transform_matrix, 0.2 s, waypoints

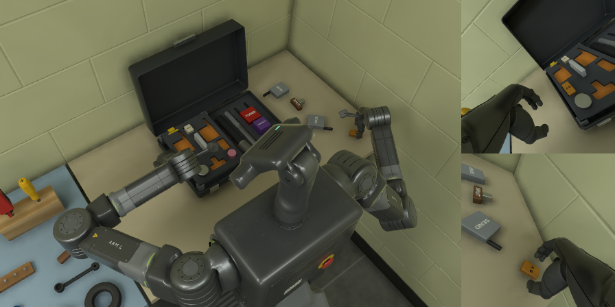R 245 -615 36, 0 0 -100, 67 -75 0, 48, tips 15 15 124, 23 78 125, 6 78 125, -10 40 66, -21 39 59. L 403 57 153, 0 0 -100, -100 -1 0, 38, tips 15 -20 124, 24 -73 125, 7 -73 125, -10 -40 65, -21 -39 60. Base. Camera -258 328 1268, 46 -33 -82, -59 -81 0
right matrix: 0.747 0.665 0.003 0.245 0.665 -0.747 -0.001 -0.615 0.001 0.002 -1.000 0.036; gripper: 0.048; thumb: 0.015 0.015 0.124; index: 0.023 0.078 0.125; middle: 0.006 0.078 0.125; ring: -0.010 0.040 0.066; little: -0.021 0.039 0.059
left matrix: 0.007 -1.000 0.003 0.403 -1.000 -0.007 0.001 0.057 -0.001 -0.003 -1.000 0.153; gripper: 0.038; thumb: 0.015 -0.020 0.124; index: 0.024 -0.073 0.125; middle: 0.007 -0.073 0.125; ring: -0.010 -0.040 0.065; little: -0.021 -0.039 0.060
base: 0.000 0.000 0.000

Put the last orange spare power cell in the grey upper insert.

right matrix: 0.747 0.665 0.002 0.245 0.665 -0.747 -0.001 -0.616 0.001 0.002 -1.000 0.036; index: 0.023 0.077 0.125; little: -0.021 0.039 0.060
left matrix: 0.007 -1.000 0.003 0.404 -1.000 -0.007 0.001 0.056 -0.001 -0.003 -1.000 0.152; middle: 0.007 -0.072 0.125; ring: -0.010 -0.040 0.066; little: -0.021 -0.039 0.059
